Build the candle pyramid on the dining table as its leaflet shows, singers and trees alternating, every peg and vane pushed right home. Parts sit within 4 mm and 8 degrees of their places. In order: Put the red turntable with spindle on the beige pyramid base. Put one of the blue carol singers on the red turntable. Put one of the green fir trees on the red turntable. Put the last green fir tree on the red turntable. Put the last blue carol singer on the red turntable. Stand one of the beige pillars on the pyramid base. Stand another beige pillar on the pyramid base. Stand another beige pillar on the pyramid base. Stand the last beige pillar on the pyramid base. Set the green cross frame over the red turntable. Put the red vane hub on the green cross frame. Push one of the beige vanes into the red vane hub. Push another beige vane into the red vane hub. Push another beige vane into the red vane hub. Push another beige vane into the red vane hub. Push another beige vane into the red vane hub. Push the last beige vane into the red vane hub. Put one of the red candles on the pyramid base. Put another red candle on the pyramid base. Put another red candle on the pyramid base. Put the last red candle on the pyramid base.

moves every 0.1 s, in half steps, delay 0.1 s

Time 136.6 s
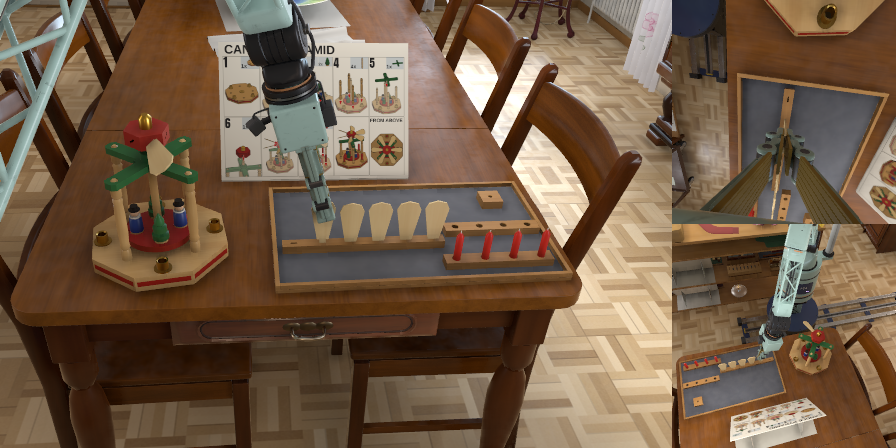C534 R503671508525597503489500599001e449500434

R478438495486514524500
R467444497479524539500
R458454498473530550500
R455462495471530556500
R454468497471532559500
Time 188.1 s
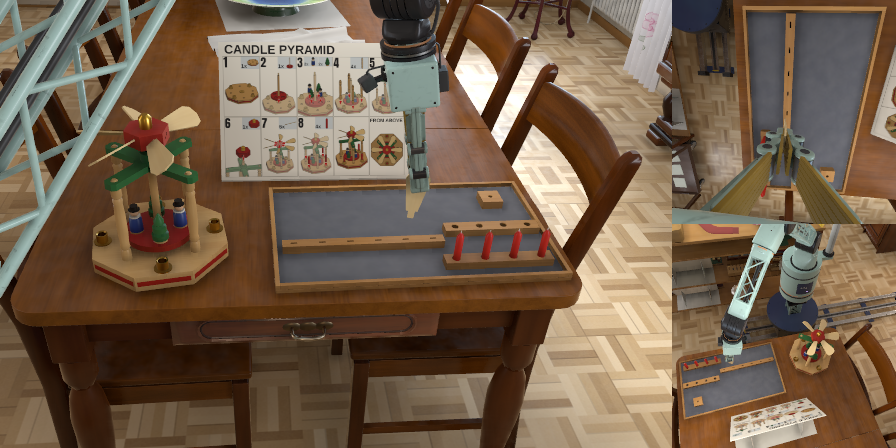C534 R544657512515599496503504600001e473511434

R398486480474542556500
R398490480475540557500
R395492481476540560500
R394492482474538561500
R394490482476536563500
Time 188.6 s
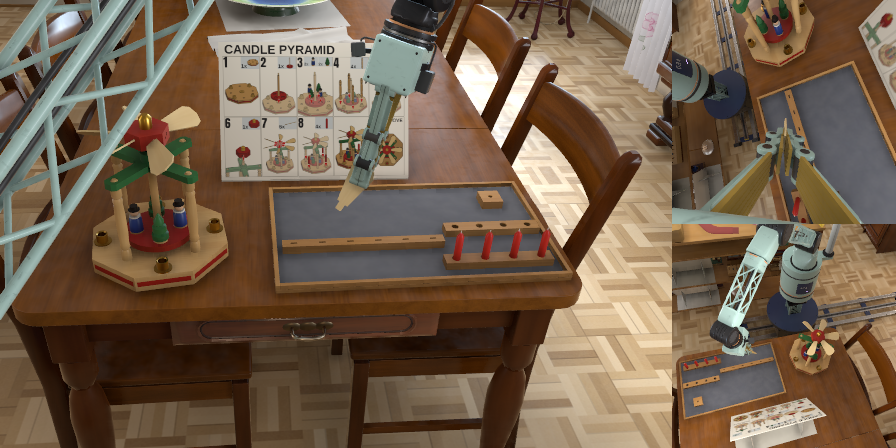C534 R514652506465591478533534588001e483524441

R396488484476532565500
R393486487478530567500
R394482492477528568500
R391474495478526569500
R392466501481524569500
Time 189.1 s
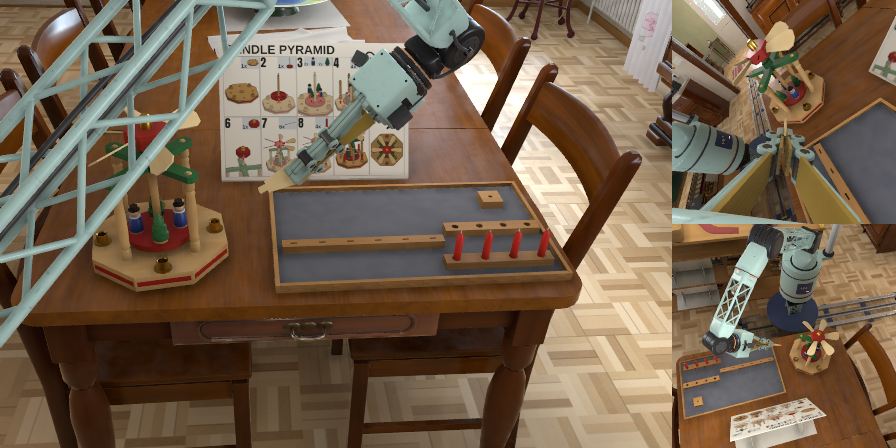C534 R487648502421557477528567569001e492538445

R390458507483520566500
R398458513487514551500
R414462516493508535500
R437474511496504518500
R461488507498502509500
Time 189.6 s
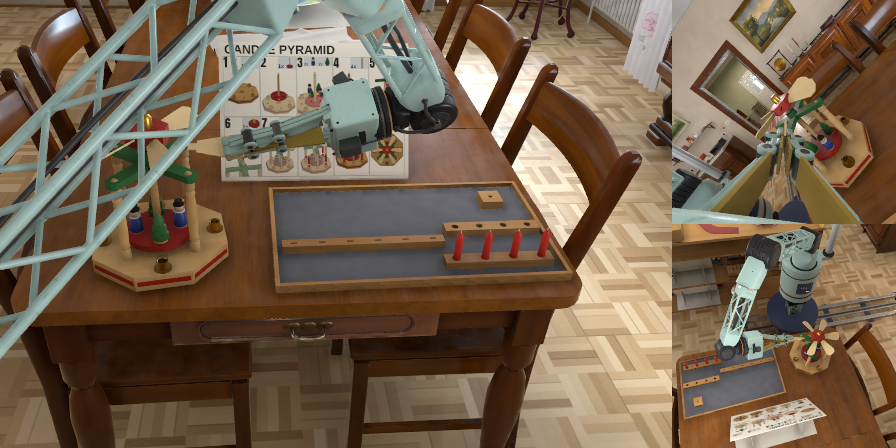C534 R462638504403518484505581558001e491542450

R482496504
R493500502
hold
hold
hold
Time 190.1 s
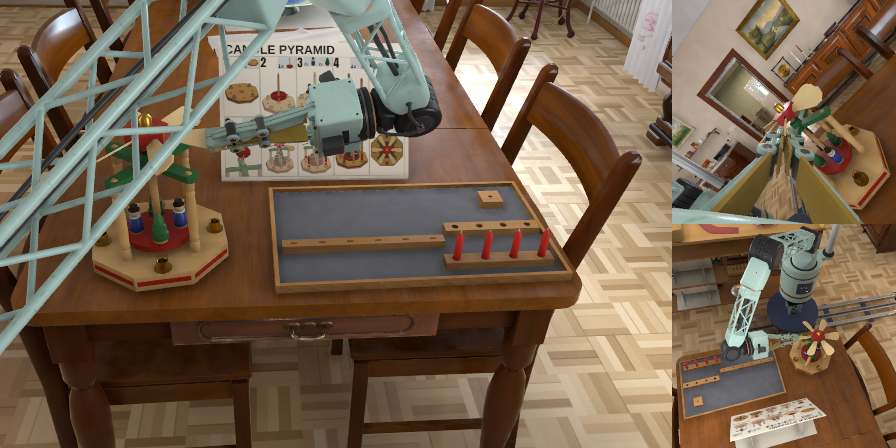C534 R458637505402515484504582557001e490542450

hold
hold
R503500500
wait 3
R494500501
R490498500499500502500
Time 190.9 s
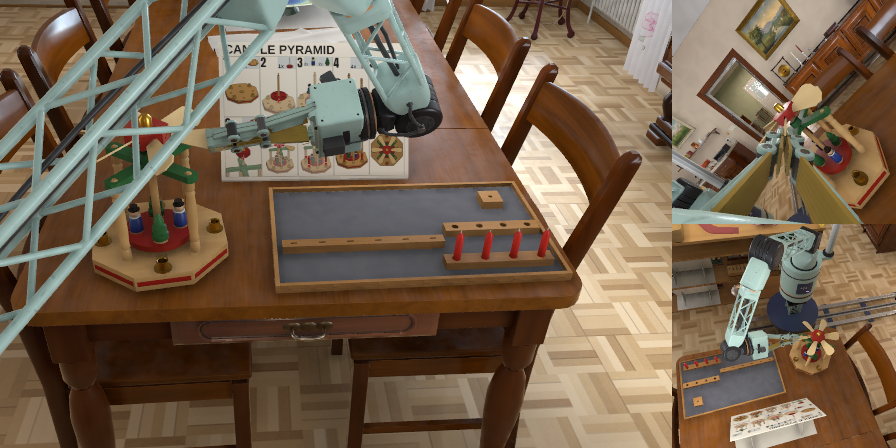C534 R458637505402515484504582557001e490542450

R487496500
R487498500
R487500500
R489500501
hold
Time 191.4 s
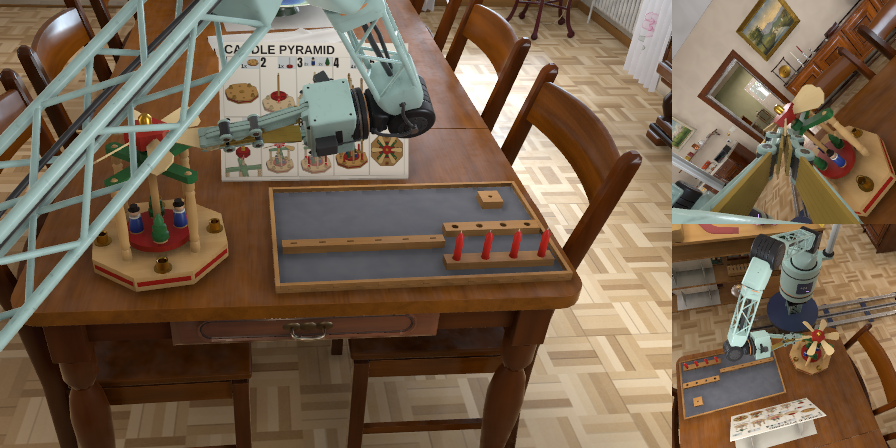C534 R455637505402514484503582557001e488541451

hold
hold
R497498500500498497500
R494496501498498496500
R489496501
R489498501500500497500
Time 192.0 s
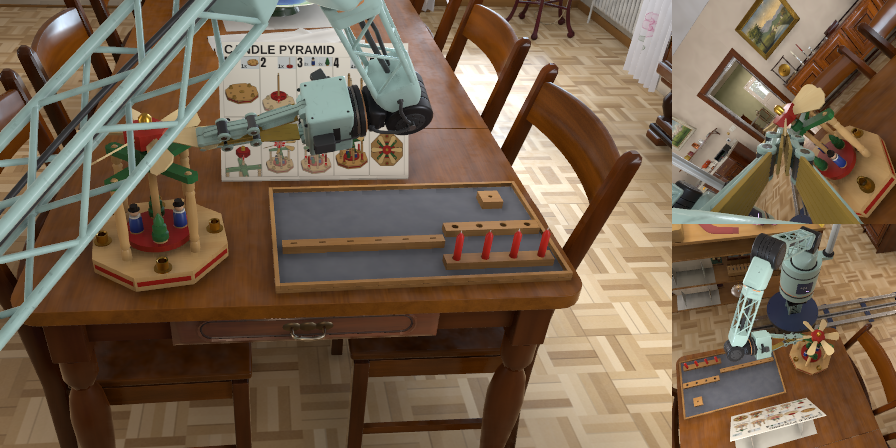C534 R454636505403516483504582556001e487540451

R489500501
R493500499500502500500
R497500495500508500500
R498500486500516500500
R497500475500528500500
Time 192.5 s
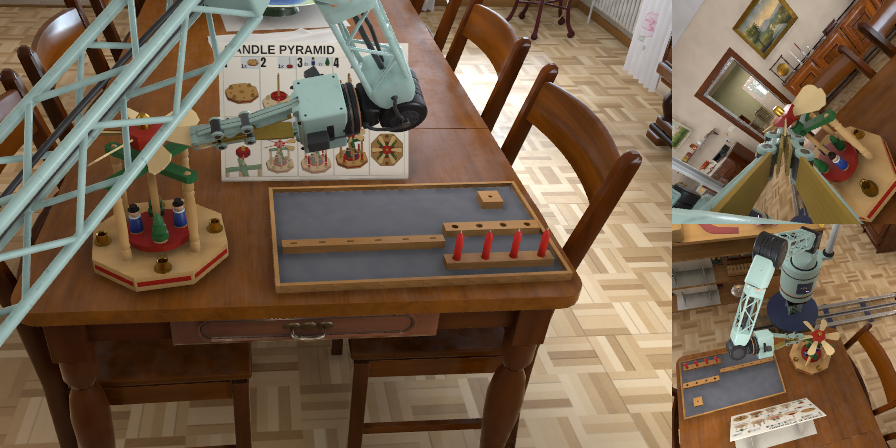C534 R452636505402516487506583556001e487537448

R494500469501536498500
R493498467500540497500
R491498467498540496500
R488498467498538496500
R485498468498538496500
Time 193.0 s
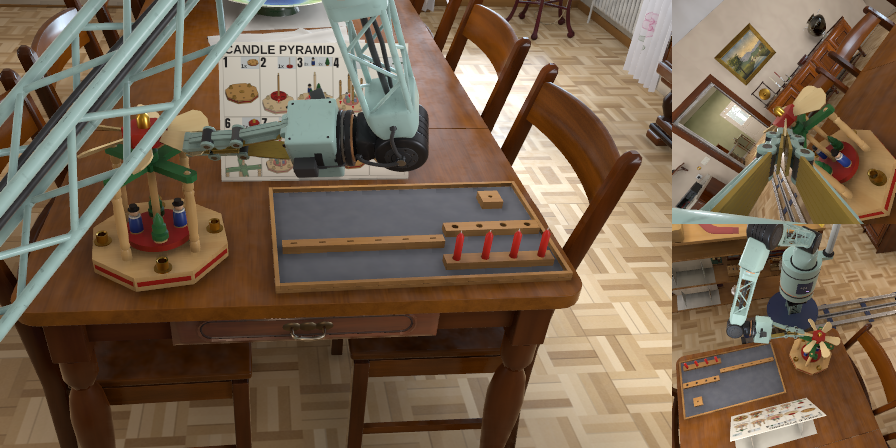C534 R450636498403515517522583552001e490525435

R484500469498538496500
R482498471500536497500
R485500478500528497500
R487500484498518499500
R492500494498508499500
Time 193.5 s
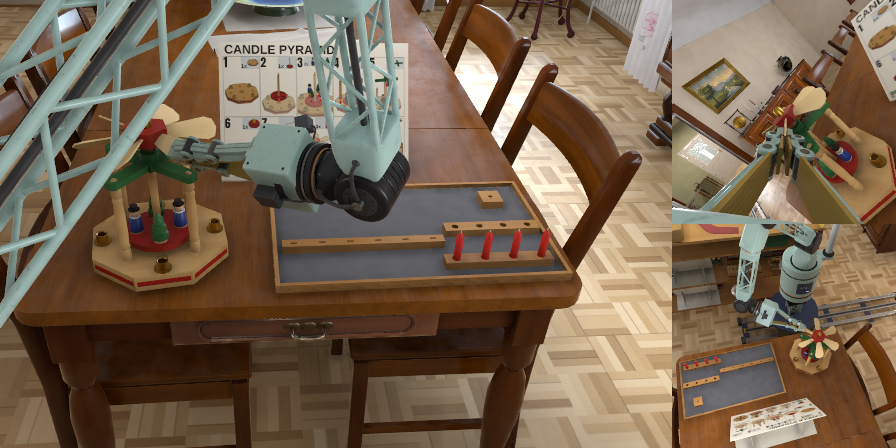C534 R445636490415516551540582541001e489511420

hold
hold
hold
R500500500500500500522
hold
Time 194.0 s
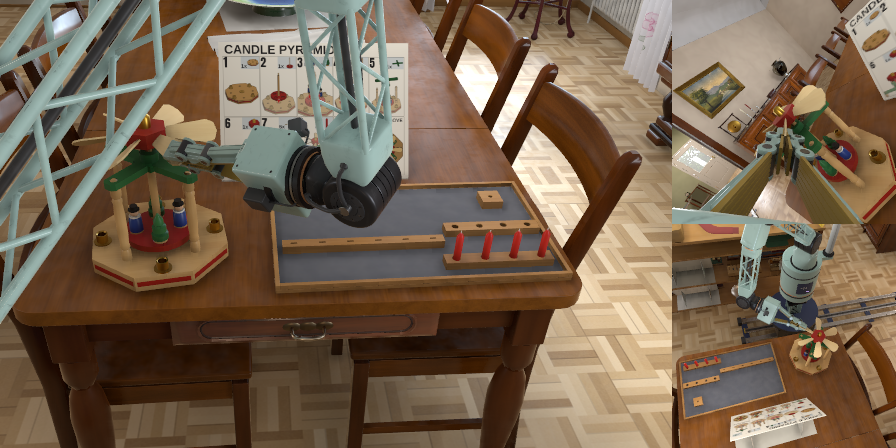C534 R445636489416517552541582540001e489510419

hold
hold
hold
hold
hold
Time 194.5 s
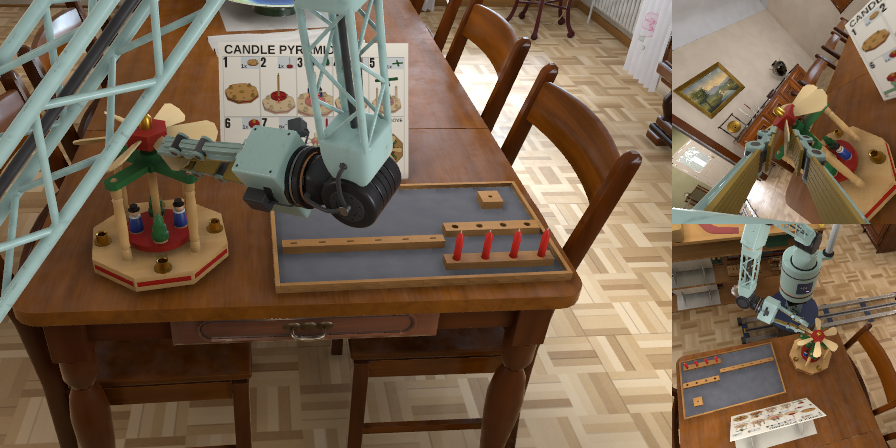C534 R445636489416517552541582539028e489510419

hold
R515498491
R531494481
R550490469
R561490464498498499500
R585496468498494493500
R600504477496488482500
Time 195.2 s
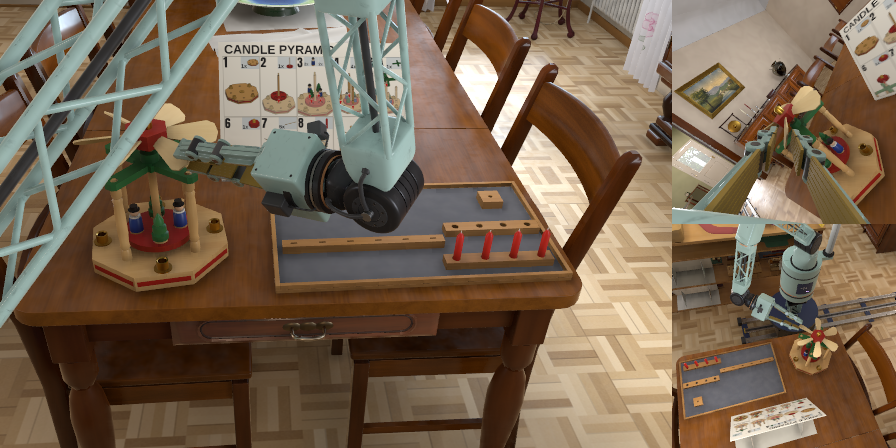C534 R454635484416517552541582539028e494509413

R610514493492476465500
R612520507487468452508
R609526517486464443500
R603526521487464439500
R600526526487464439500
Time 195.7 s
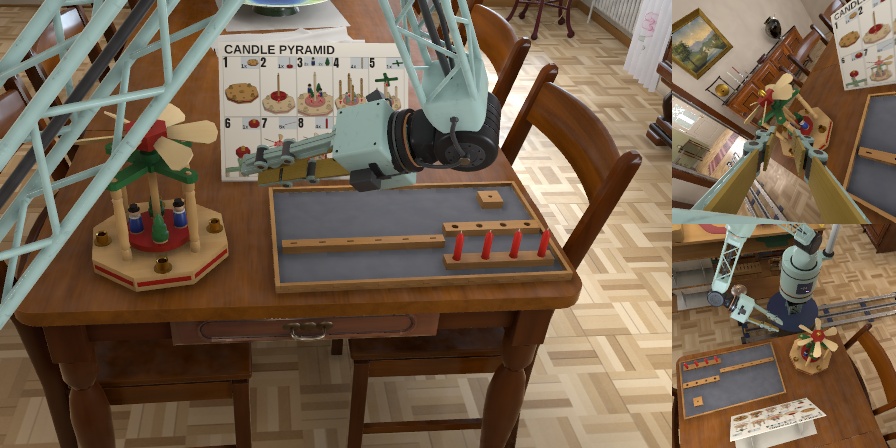C534 R482638482417546531555570545036e494507409

R597526529489466437500
R596530530487466436500
R596528530487464436500
R598528531487464436500
R598528531487464436500
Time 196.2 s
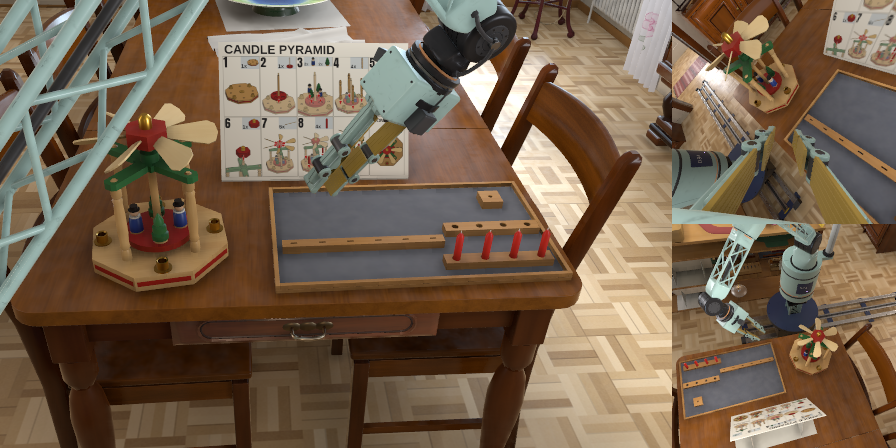C534 R510646490449586499568541561036e484508421

R598528531488464434500
R598532531487462433500
R596532530487462433500
R595532532488462432500
R596536527490464436500
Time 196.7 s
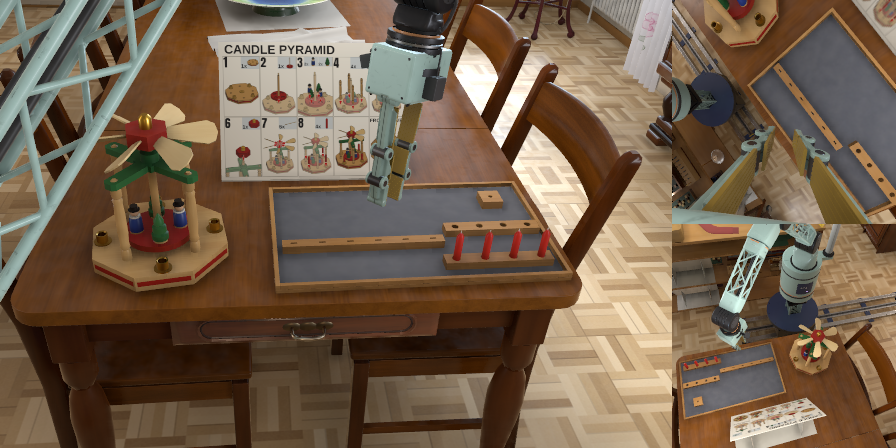C534 R532653496495598482561517578036e476510430

R594540526490466439500
R589548520491470450500
R579552517494478462500
R562548506497486475500
R537538501
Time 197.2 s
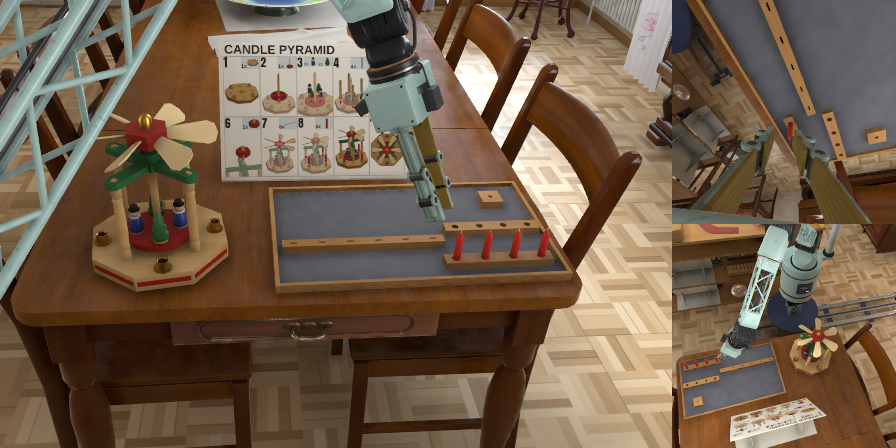C534 R556664502540589479543503590036e472517441

R514518498502496491500
R504508501
hold
hold
R506508499
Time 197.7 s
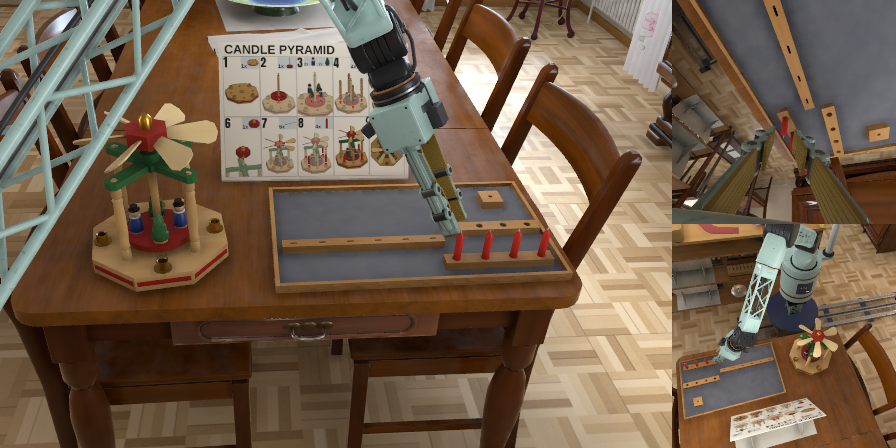C534 R561670502546587480540500592036e473520443

R511516496
R517530491
R520536491
R520540491
R518536494
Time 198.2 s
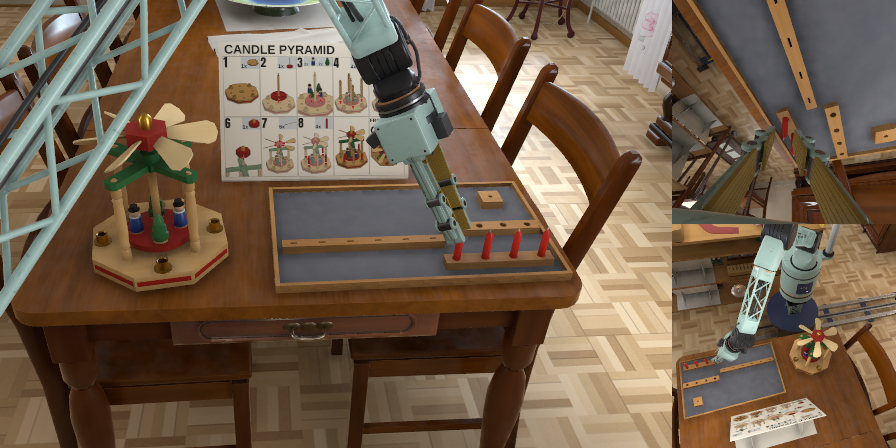C534 R564675500546587480540500592036e476523444

R512524494
R508516496
hold
hold
R500500500
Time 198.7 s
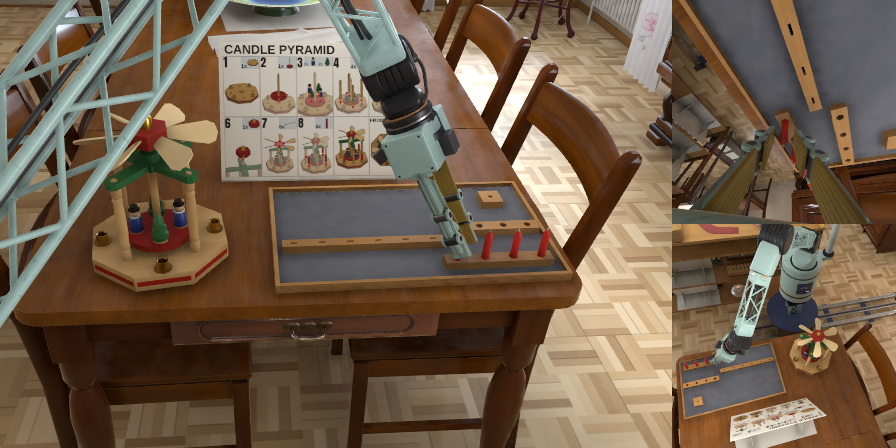C534 R567681499546587480540500592036e479527445

R500500500500500500464
hold
hold
hold
hold
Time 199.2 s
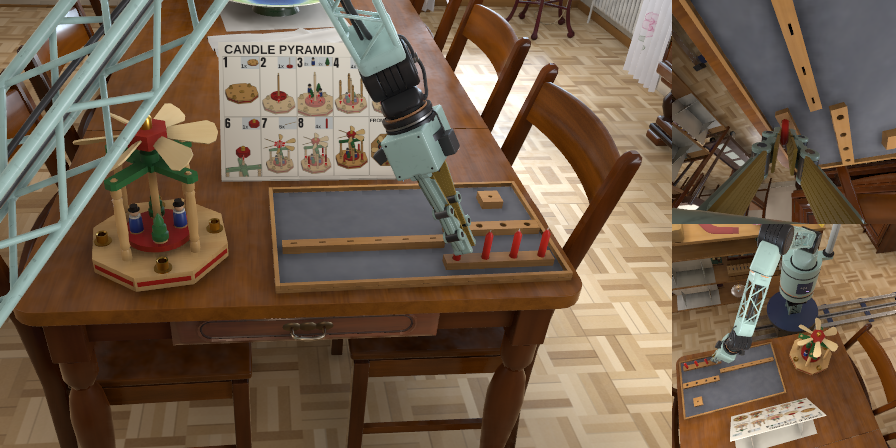C534 R567681499546587480540500592013e479526445

hold
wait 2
R500484500
R500468500
R495450496
R489444488
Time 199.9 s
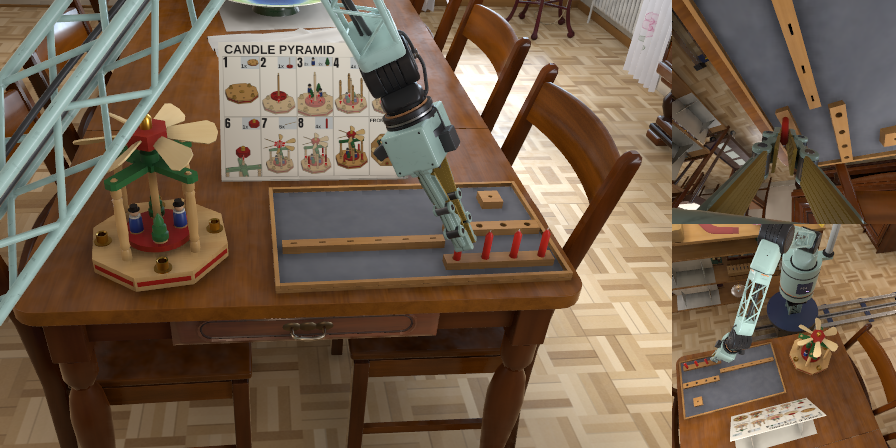C534 R567678499546586480540500592012e479525444

R466434468
R441430446
R415438430499498502500
R400448423498498503500
R392460424496498502500
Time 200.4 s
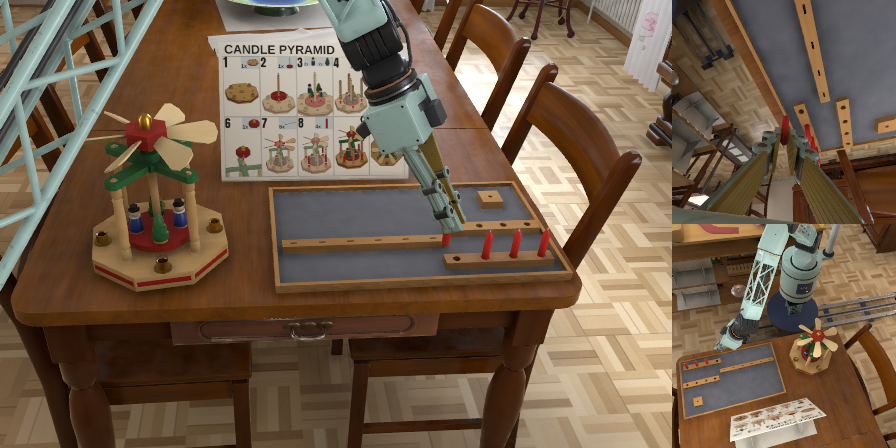C534 R556662489548586483538498592012e469507433

R388466426495500503500
R381472431496500505500
R379478434495500506500
R376482440495498506500
R375486445493498505500
